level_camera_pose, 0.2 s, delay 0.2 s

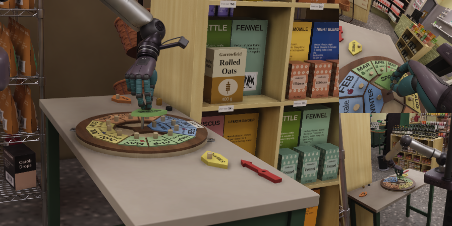R -47 339 1341, 7 99 -14, -30 -11 -95, 5, tips 16 36 124, 24 54 125, 6 57 125, -10 42 57, -22 41 51. Base. Camera 437, 1 26 97, 100 -5 0
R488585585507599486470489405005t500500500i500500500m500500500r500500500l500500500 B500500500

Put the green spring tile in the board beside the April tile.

R489592581506599485464488407000t501510497i499496498m500494497r500499500
